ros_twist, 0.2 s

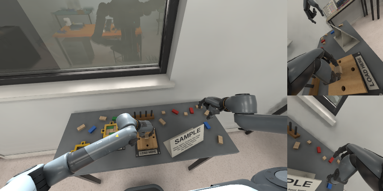R 448 -406 997, -1 -1 -100, 100 0 -1, 40, tips 17 8 124, 27 85 125, 6 44 75, -13 40 67. L 414 -67 865, 0 -1 -100, -28 96 -1, 9, tips 17 -28 123, 25 -62 124, 6 -45 64, -14 -43 56. Base. Camera 129 -11 1516, 68 -9 -72, -13 -99 0

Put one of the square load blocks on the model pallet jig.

right_twist: {linear: {x: 0.000, y: 0.000, z: 0.000}, angular: {x: 0.00, y: 0.00, z: 0.00}}
right_gripper: {position: 0.040}
right_thumb: {thumb_x: 0.000, thumb_y: 0.000, thumb_z: 0.000}
right_index: {index_x: 0.000, index_y: 0.000, index_z: 0.000}
right_middle: {middle_x: 0.000, middle_y: 0.000, middle_z: 0.000}
right_ring: {ring_x: 0.000, ring_y: 0.000, ring_z: 0.000}
left_twist: {linear: {x: 0.000, y: -0.002, z: -0.036}, angular: {x: 0.00, y: 0.00, z: 0.00}}
left_gripper: {position: 0.000}
left_thumb: {thumb_x: 0.000, thumb_y: 0.000, thumb_z: 0.000}
left_index: {index_x: 0.000, index_y: 0.000, index_z: 0.000}
left_middle: {middle_x: 0.000, middle_y: 0.000, middle_z: 0.000}
left_ring: {ring_x: 0.000, ring_y: 0.000, ring_z: 0.000}
cmd_vel: {linear: {x: 0.000, y: 0.000}, angular: {z: 0.00}}
